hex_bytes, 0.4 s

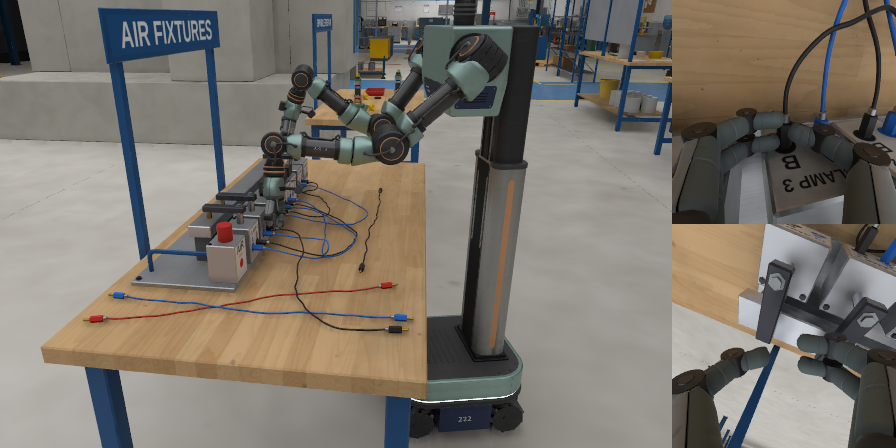R -193 399 1860, -35 91 21, 18 28 -94, 23, tips 0 -21 130, 12 19 131, -12 20 131. L -177 549 1356, -3 97 -24, -16 -24 -96, 5, tips 0 12 130, 12 -8 131, -12 -11 130. Base. Camera 584, 0 37 93, 100 1 0

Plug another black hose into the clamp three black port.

7EE801815800800800D098008008008008008008008008008BB7F881B800800800FFF80080080080080080080080080080D7FF7F7
